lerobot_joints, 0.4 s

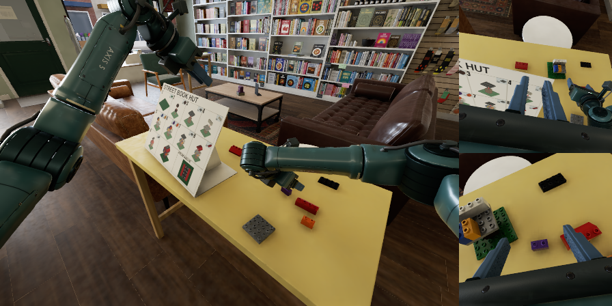R joints 89 19 -102 88 -131 104 121, 566 -169 63, 44 -59 -68, -80 -60 0, 84. L joints 87 16 -36 67 -114 91 -7, 640 84 342, 50 -50 -71, -72 -70 -1, 22. Torso joints 263. Base. Camera 118 2 451, 84 2 -55, 3 -100 0
{"right_j1.pos": 88.9, "right_j2.pos": 19.2, "right_j3.pos": -101.8, "right_j4.pos": 87.6, "right_j5.pos": -130.5, "right_j6.pos": 103.6, "right_j7.pos": 121.3, "right_grip.pos": 77, "left_j1.pos": 87.5, "left_j2.pos": 16.0, "left_j3.pos": -36.2, "left_j4.pos": 66.6, "left_j5.pos": -114.3, "left_j6.pos": 91.1, "left_j7.pos": -7.1, "left_grip.pos": 20, "t1.pos": 262.7, "forward.pos": 0.0, "left.pos": 0.0, "turn_left.pos": 0.0}

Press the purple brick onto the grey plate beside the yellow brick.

{"right_j1.pos": 86.5, "right_j2.pos": 18.5, "right_j3.pos": -102.5, "right_j4.pos": 85.6, "right_j5.pos": -131.6, "right_j6.pos": 102.5, "right_j7.pos": 123.0, "right_grip.pos": 45, "left_j1.pos": 87.4, "left_j2.pos": 16.0, "left_j3.pos": -36.2, "left_j4.pos": 66.7, "left_j5.pos": -114.3, "left_j6.pos": 91.0, "left_j7.pos": -7.1, "left_grip.pos": 20, "t1.pos": 262.7, "forward.pos": 0.0, "left.pos": 0.0, "turn_left.pos": 0.0}
